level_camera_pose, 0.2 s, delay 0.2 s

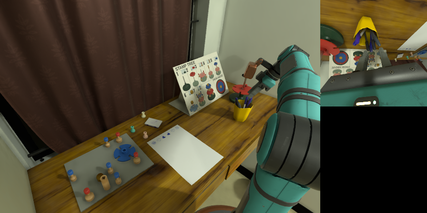R 440 438 738, -44 87 22, -45 0 -90, 32. Camera 617, -2 56 83, 100 4 0
R610609435456587522455500410032

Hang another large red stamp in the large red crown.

R585609415456587521457500410032
